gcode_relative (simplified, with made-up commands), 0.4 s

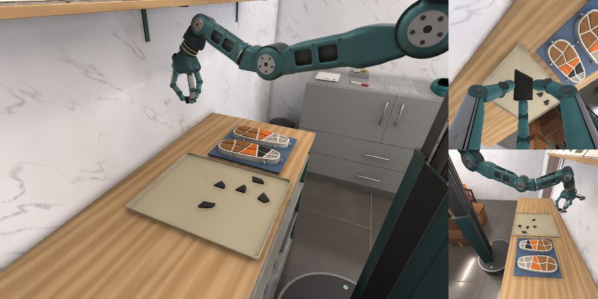R 637 -302 290, -4 1 -100, -100 6 4, 37, tips 0 -26 152, 24 14 152, -23 13 152. Base. Camera 416 602 622, 9 -85 -51, -99 -11 1

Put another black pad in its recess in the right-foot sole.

G91 G1 X-77.3 Y-43.7 Z-52.4 A3.3 B4.4 C15.5 S21.6
M100 (middle) 0.2 0.1 -1.1
